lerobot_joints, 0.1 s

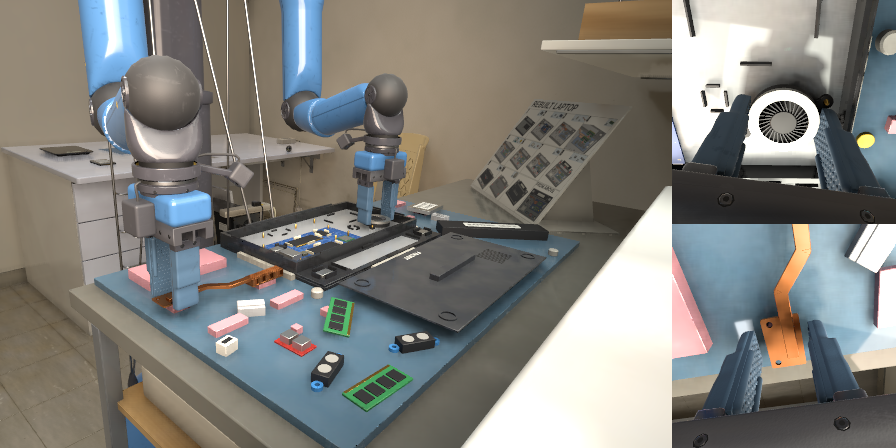R joints 17 2 103 0 -105 72, 425 -324 34, -1 0 -100, 100 1 -1, 38. L joints -17 -4 109 0 -106 8, 396 119 38, 0 0 -100, 16 99 0, 52. Torso joints 751. Base. Camera 879 -573 277, -62 73 -30, 75 66 5
{"right_j1.pos": 17.5, "right_j2.pos": 1.5, "right_j3.pos": 103.1, "right_j4.pos": 0.0, "right_j5.pos": -104.9, "right_j6.pos": 71.7, "right_grip.pos": 41, "left_j1.pos": -16.9, "left_j2.pos": -3.5, "left_j3.pos": 109.3, "left_j4.pos": 0.1, "left_j5.pos": -105.9, "left_j6.pos": 7.8, "left_grip.pos": 55, "t1.pos": 751.1, "forward.pos": 0.0, "left.pos": 0.0, "turn_left.pos": 0.0}

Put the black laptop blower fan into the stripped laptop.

{"right_j1.pos": 17.5, "right_j2.pos": 1.6, "right_j3.pos": 103.0, "right_j4.pos": 0.0, "right_j5.pos": -104.9, "right_j6.pos": 71.7, "right_grip.pos": 41, "left_j1.pos": -16.8, "left_j2.pos": -3.7, "left_j3.pos": 108.8, "left_j4.pos": 0.1, "left_j5.pos": -105.3, "left_j6.pos": 7.8, "left_grip.pos": 45, "t1.pos": 751.1, "forward.pos": -0.1, "left.pos": -0.1, "turn_left.pos": 0.0}
